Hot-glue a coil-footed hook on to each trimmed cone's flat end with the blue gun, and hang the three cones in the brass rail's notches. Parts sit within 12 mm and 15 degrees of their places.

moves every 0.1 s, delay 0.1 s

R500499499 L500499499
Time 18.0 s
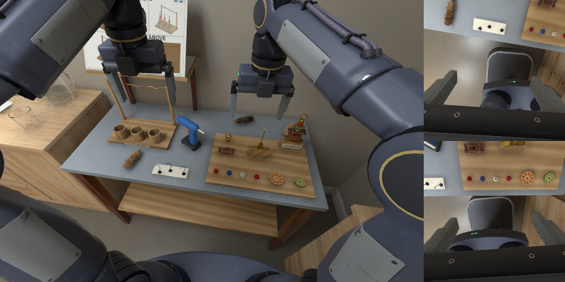C548 R528579344500600500599500489110e550534270 L461565342500600500599500490110e429535276

B501500504
B504502515
B508504530
B512505545
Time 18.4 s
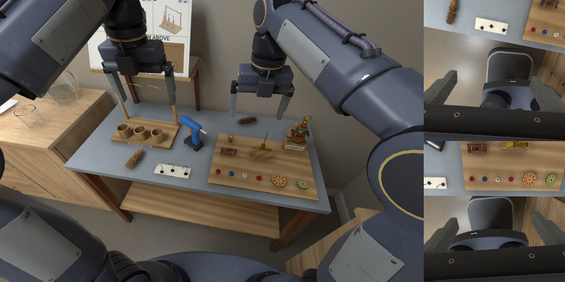C548 R528579344500600500599500489110e550534270 L461565342500600500599500490110e430535277

B515506557
B517508564
B518509570
B519509573
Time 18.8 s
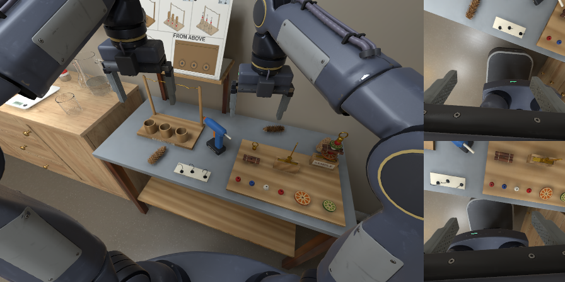C548 R528579344500600500599500489110e551534268 L461565342500600500599500490110e431535278

B518508569
B517508565
B514507556
B512505547
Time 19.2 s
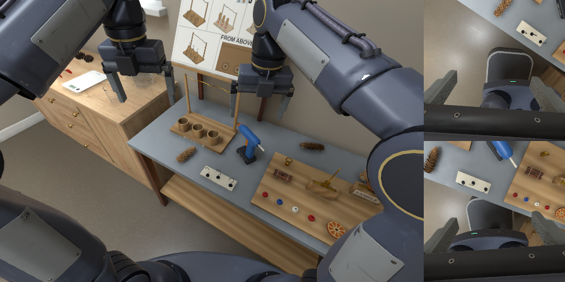C548 R528579344500600500599500489110e551534268 L461565342500600500599500490110e430535277

B509504533
B505502517
hold
hold
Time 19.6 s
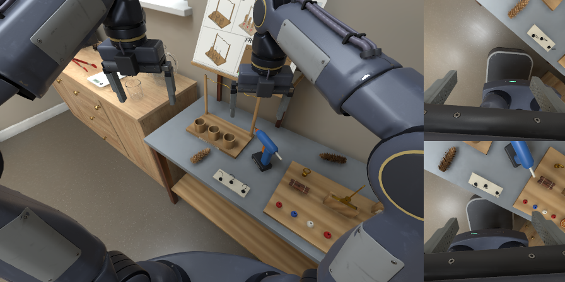C548 R528579344500600500599500489110e551534270 L461565342500600500599500490110e430535276

hold
hold
hold
hold
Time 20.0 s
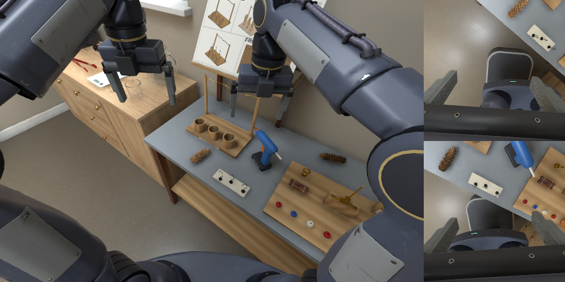C548 R528579344500600500599500489110e550534270 L461565342500600500599500490110e429535276

R503501499500499500460 L501502500500501500460
R514509498499493500460 L504515504502504499460
R528519497499486500460 L508532510504508498460
R541526495499480501460 L511545514506512497500
R549531495498476501500 L513553517507514496460
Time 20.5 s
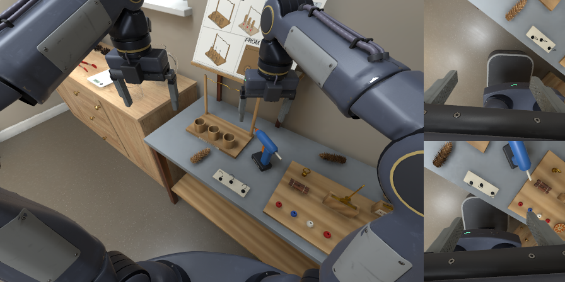C548 R534584344500600499600500500088e554534269 L462572344502600502599499484102e428535275

R552533495498474501500 L514556518508515496500
R552533496498474501500 L513558519508515496500
R553531497498475500500 L513557519508515496500
R553531498498475500500 L514557519508515496500
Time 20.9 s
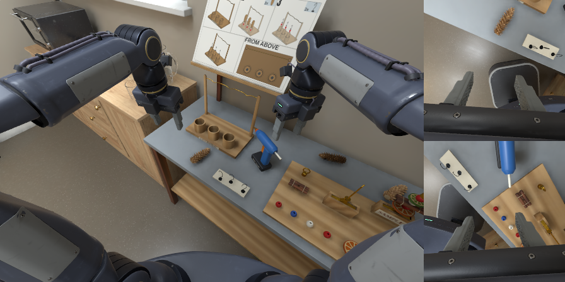C548 R555598342499600495593503536062e564534266 L468596352509599511593496463062e427536276

R555530498498475500500 L514558519508515496500
R554528499498476500500 L514556519508515496500
R554527500498477500500 L514556519508515496500
R555526502498477500500 L514556518508515496500
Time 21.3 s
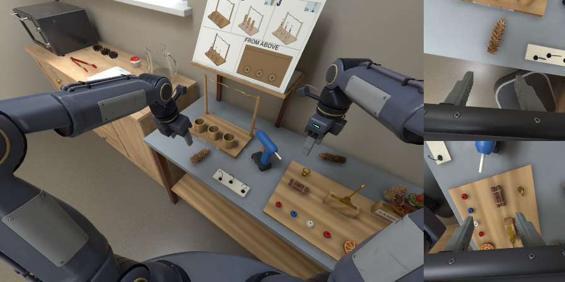C548 R578611341501600492574505567062e569536269 L474621361518597519582496443062e428538285

R557526502498477500500 L513553516507514496500
R556525500498477500500 L511545514507512497500
R556524498499477500500e513513520 L508533511505509497500
R556523497499477500500 L505521507503506498500
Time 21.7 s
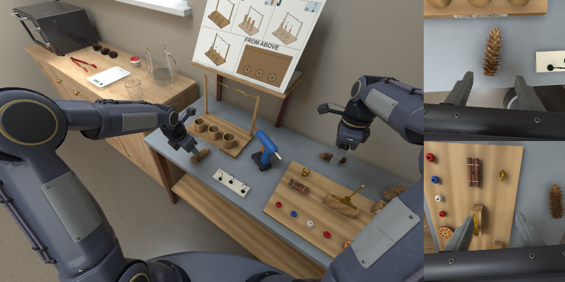C548 R603623341503599489547508588062e575541277 L479644368527593524568499427062e430544299

R556523494498477500500 L502510504
R558523492498477500500
R556521490499477501500 L500500499501500500500
R556521489499477501500
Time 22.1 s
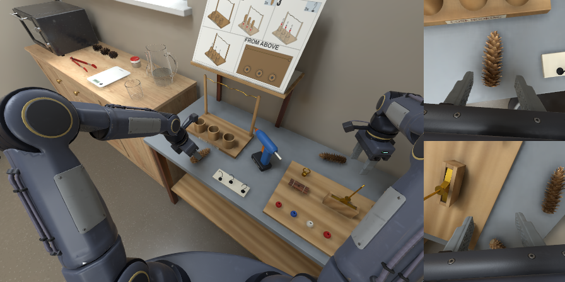C548 R627633338506599487515512598062e583548284 L481649370530592525564500423062e429547303

R556521487498477500500
R555520486498477500500
R551518487499479500500
R544515488499482500500
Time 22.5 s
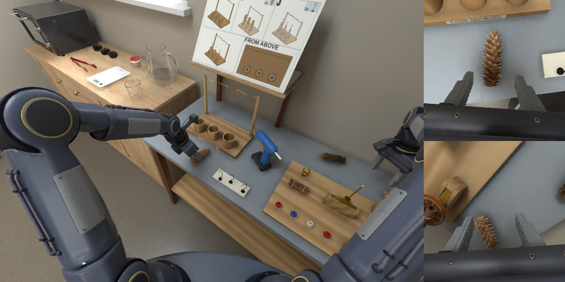C548 R652642333508599487481514597062e595558288 L481650370530592525564500423062e429547303

R534512491499486499500
R521507494500491499500
R509502497
R503500498500499500500
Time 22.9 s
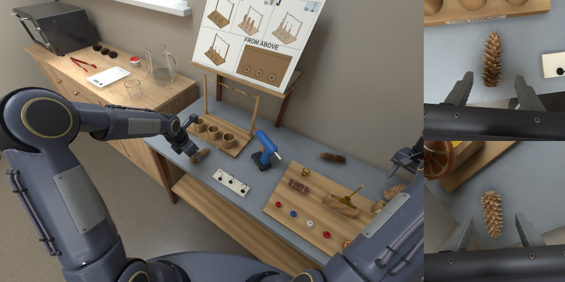C548 R666648329511599488461516591062e603565288 L481650370530592525564500423062e429547303

hold
hold
hold
hold
R498497499 L499499499
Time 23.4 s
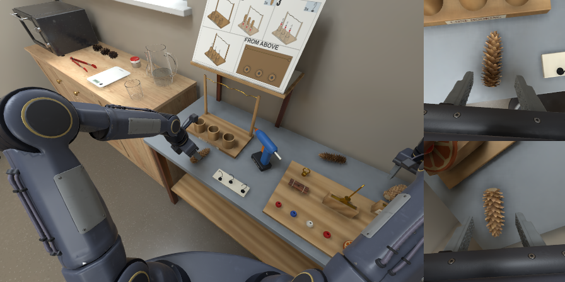C548 R667648329511599488460516590062e604566288 L481650370530592525564500423062e429547303

L498499499
hold
L499499499
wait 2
R498508495500501500500 L501509501
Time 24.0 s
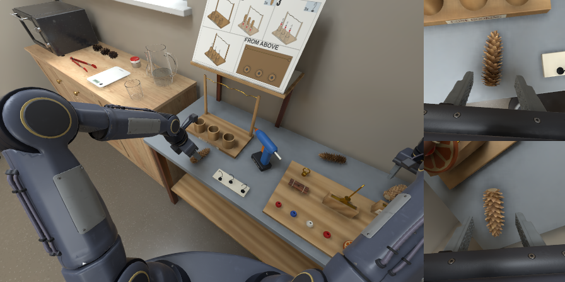C548 R667648329511599488460516590062e603566288 L481649370530592525564500423062e429547303

R498517492500503499500 L502518503
R499523492 L503523504500499500500
R500524495500501500500 L503523504
R501523497 L504522504
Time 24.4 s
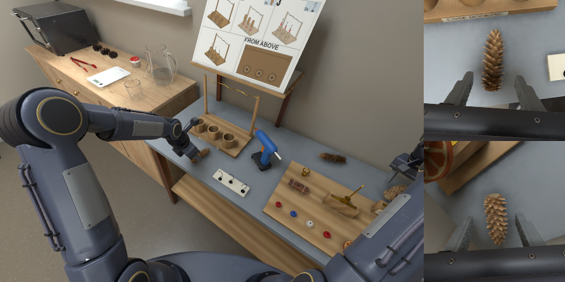C548 R667654327511599487463516591062e604566288 L482656371529592525565500424062e431550307

R501519498 L503518504
R500511498 L501510502
Re498502504
hold
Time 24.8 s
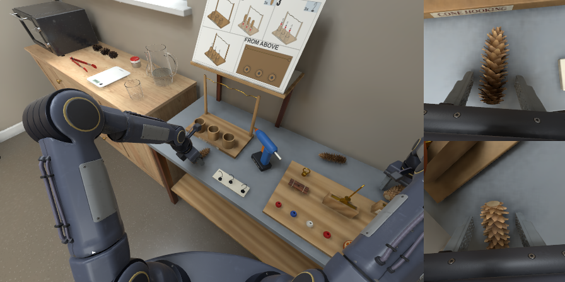C548 R667663326511599487463516592062e606570289 L483664372529592525565500424062e433554313

R499498500500500500471 L499499499500500499471
hold
hold
hold
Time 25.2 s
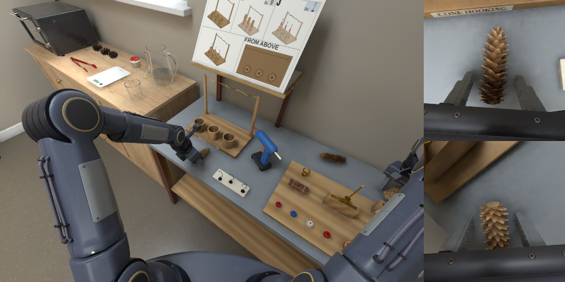C548 R667663326510599487463516592062e605570290 L483664373530592525565500424062e433554313

hold
hold
hold
hold
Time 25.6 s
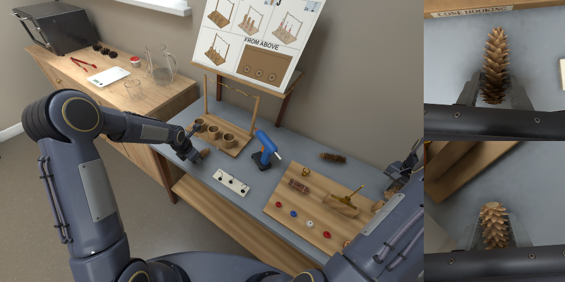C548 R667663326510599487463516592040e605570290 L483663373530592525565500424041e433554313

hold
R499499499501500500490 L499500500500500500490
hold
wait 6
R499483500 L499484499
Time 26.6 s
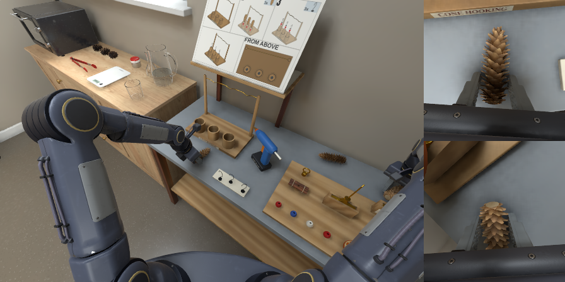C548 R667663326510599488463515592040e605570290 L483664373530592525565500424040e433554313

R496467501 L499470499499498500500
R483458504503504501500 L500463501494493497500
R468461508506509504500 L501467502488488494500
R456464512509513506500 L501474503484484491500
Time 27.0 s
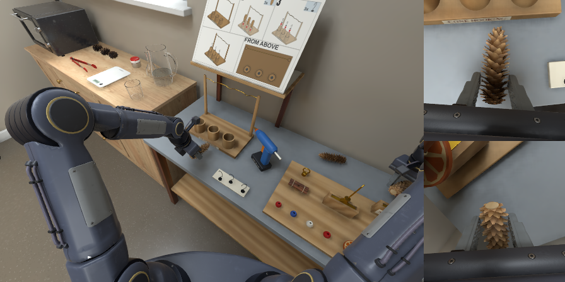C548 R664652327510599489465513593041e602564287 L483654373530592523568496427040e431550308

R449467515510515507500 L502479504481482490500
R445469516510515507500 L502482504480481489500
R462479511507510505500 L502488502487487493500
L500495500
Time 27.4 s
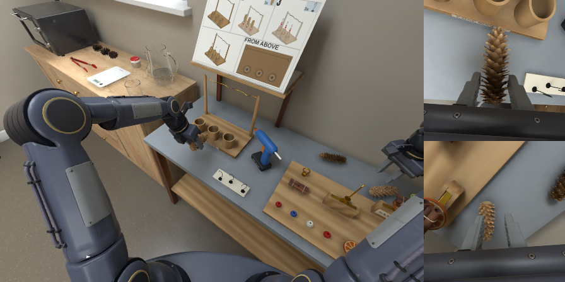C548 R644638333500600503485497599030e593551279 L484644375539592507582469452040e430552309

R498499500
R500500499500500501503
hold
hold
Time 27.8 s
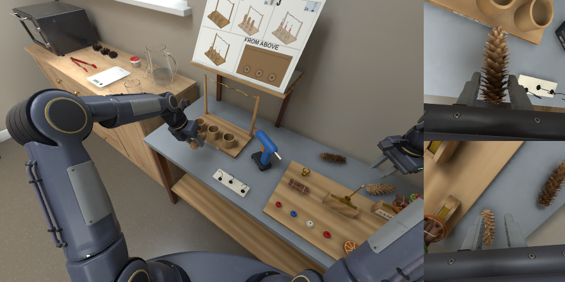C548 R641636335498600505488495599030e592549277 L484643375540591505583465457040e430552310

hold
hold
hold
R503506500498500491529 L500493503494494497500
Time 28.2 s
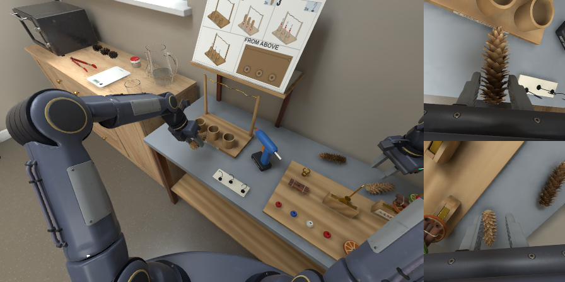C548 R641636334498600505488495599033e592549277 L484643375540591505583466457040e430552310

R508514500496501482500 L500487507488488494500
R511517500495502475500 L500483511484483492500
R514517498494502472500 L501481513482480491500
R513516497494501472500 L502479514481479490500
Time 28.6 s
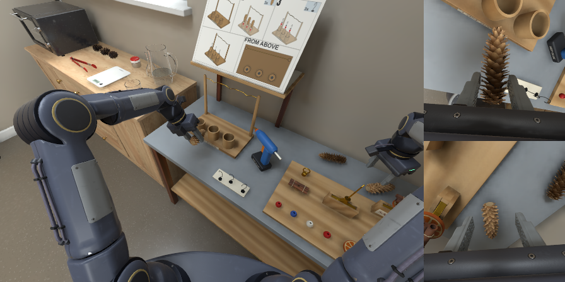C548 R644641334520598499489503599062e588548280 L485638378546589498586455476040e430554312

R511515497495500474500 L502478515480478490500
R507510497496500480500 L501478515480479490500
R504506497498500487500 L501479515481479490500
R502503498499500493500 L501479516481479490500
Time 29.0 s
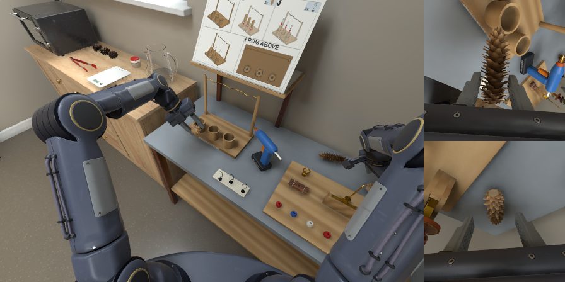C548 R649647333553584492493514599062e579549290 L486629384560579490579442519040e431560318

L502479517481479490500
L502480518480478490500
R499499499 L501480519480478490500
L501481520480478490500
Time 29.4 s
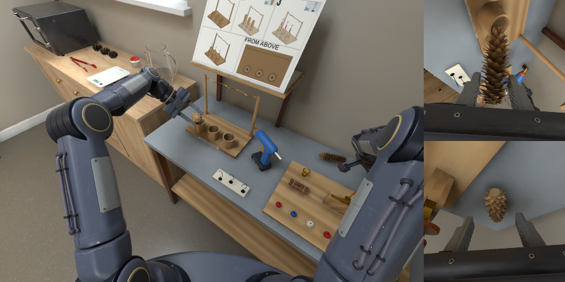C548 R649648333558581491494516599062e577550292 L487621392574567490559444558040e430565322

L502483521481478490500
L501487522481478490500
L501494522480479490500
L501503523481479490500
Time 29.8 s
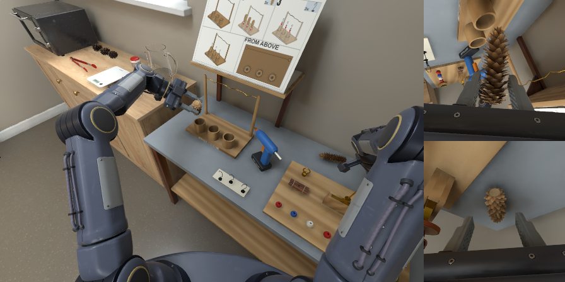C548 R649648333558581491494516599062e577550292 L487614402584554498528460588040e430570326

L501512524481479490500
L500521523482480491500
L500526521484482492500
L500521515489487494500
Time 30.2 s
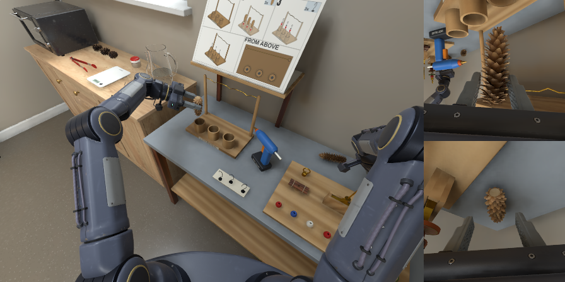C548 R649648333558581491494516599062e577550292 L488619412590543510495487599040e429577329

L499514510492491496500
L499506504
L500501500499498500500
hold
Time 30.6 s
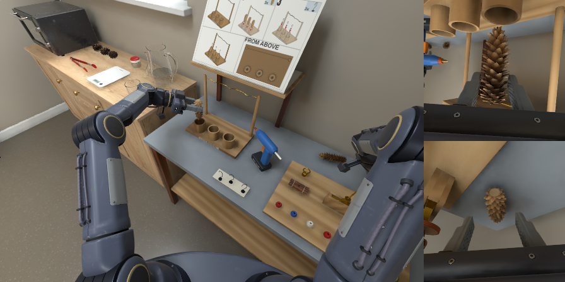C548 R649648333558581491494516599062e577550292 L488626417590539518481500598040e429581331

hold
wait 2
R501500499 L500499499
L501499499
R500500499
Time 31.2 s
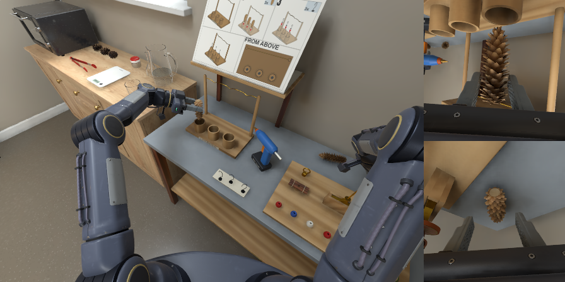C548 R649648333558581491494516599062e577550292 L488625417590539518480500598040e429580331

hold
hold
R504508498 L499510499
R508517498 L500522499
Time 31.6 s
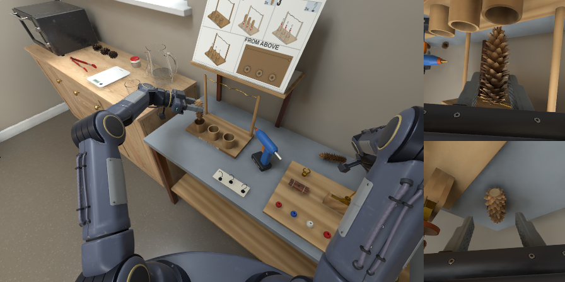C548 R650649333558581491494516599062e577550293 L488626417590539518480500598040e429580331

R509521498 L500529500
R509521498 L500528499
R509519497 L499525499
R507517498 L500519499
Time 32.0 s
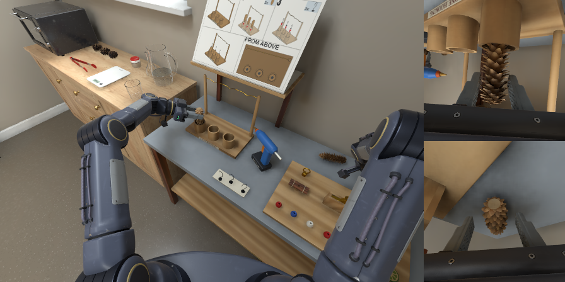C548 R654658332558581491494516599062e579555297 L488638417590539518480500598040e429586333

R504510499 L500510498
L500503498
hold
R499499499500501500471 L500500498500501500522
hold
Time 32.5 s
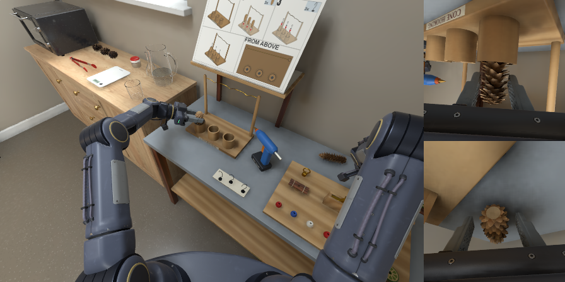C548 R655662332558581491494516599062e581558300 L488642417590539519480500598040e428589334

R499499499500500500500
hold
R500499499 L500499499
hold
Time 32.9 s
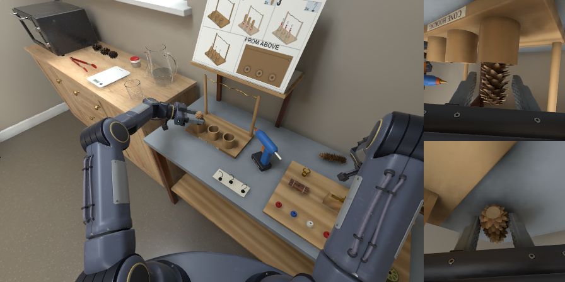C548 R655662332558581490495516599041e581558300 L488642417590539518480500598060e428589334

hold
hold
R499484500500500500490 L491493497
R497469500501501501500 L481488495
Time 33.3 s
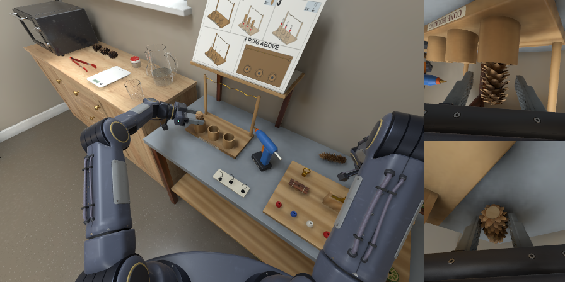C548 R655661332558581490495516599040e581558300 L488642417590539518481500598062e428589334

R485461504503503504500 L475486494
R472461508506506508500e493478476 L476487494
R459466512508509511500 L482489495
R452470514509511513500 L487492496
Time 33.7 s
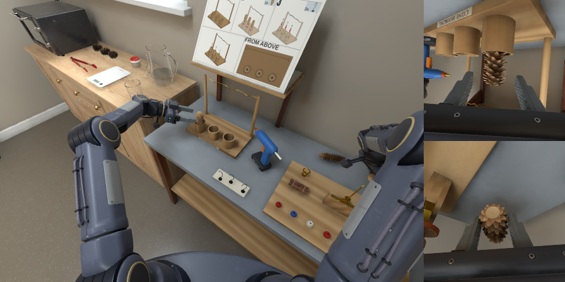C548 R647646335551586492500509600040e579550290 L478637415590539518480500598062e424586332

R449472516510511514500 L494496498
R447472516511511515500
R446473514510512515500
R445473514510512515500
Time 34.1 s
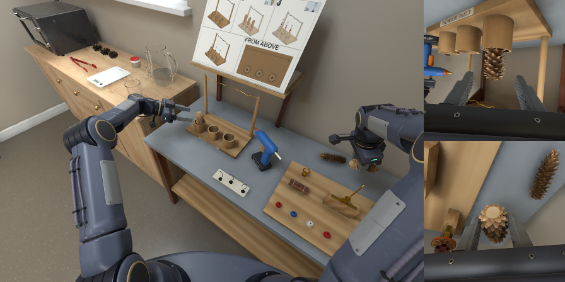C548 R625634342532595500516495599040e576543280 L476635415590539518480500598062e422585331

R444474512510511514500
R442475511510511514500
R444477508510510513500
R444479507510510512500
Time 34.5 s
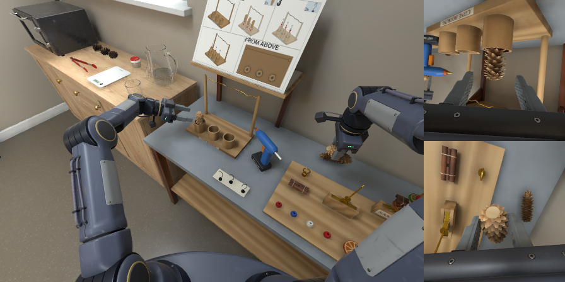C548 R601623348513599511534486593040e574538271 L476635415590539518481500598062e422585331

R442479506510510512500
R441480504509510512500
R442481503509510512500
R441482505510510513500
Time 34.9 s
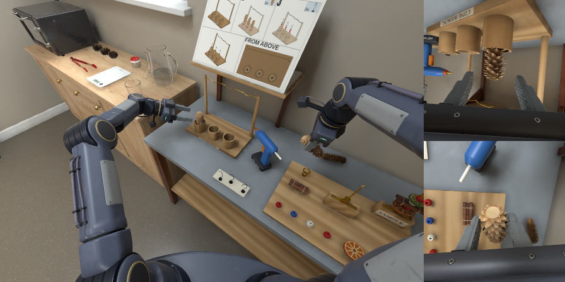C548 R576614351499597524550480584040e573536262 L476635415590539518481500598062e423585331

R440485509511510514500
R442489513511511514500
R443496520511512515500
R446503526512512516500
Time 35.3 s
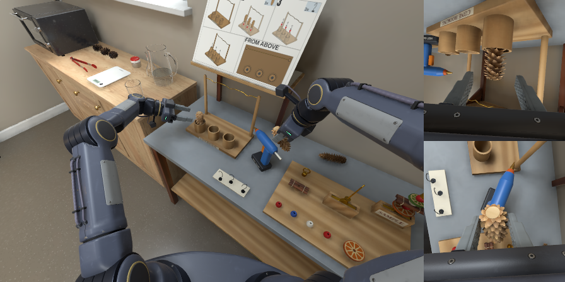C548 R551609356486590541567479571040e572535257 L476635415590539518480500598062e423585331

R452510533512512517500e483501523
R458516539513512518500e480503531
R465521543513512517500
R470524543512512516500
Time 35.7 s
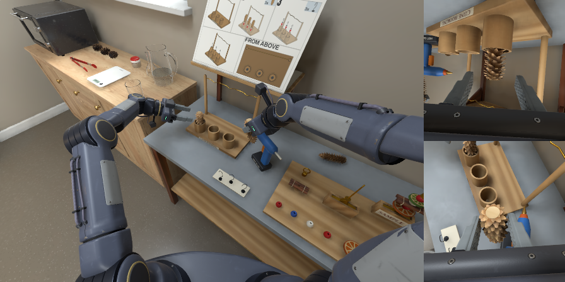C548 R531614372474576559583486554040e566535267 L476635415590539518480500598062e423585331

R475524540510511515500
R480520534509509513500
R485514525507507509500
R490510517505505506500
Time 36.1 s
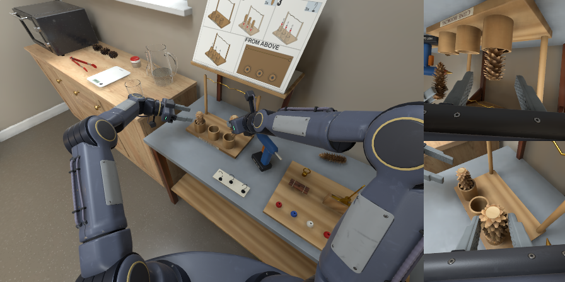C548 R520623388470561573592498540040e561540284 L476635415590539518480500598062e423585331

R496505508
R500502502501501501500
hold
R501499499
hold
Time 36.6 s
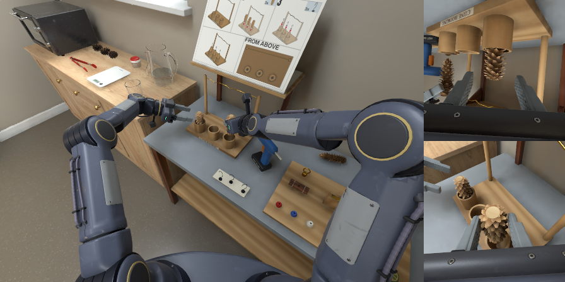C548 R519625391470558576593500536040e560543289 L476635415590539518480500598062e423584331

hold
R501499499
R502499499
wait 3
R500510499
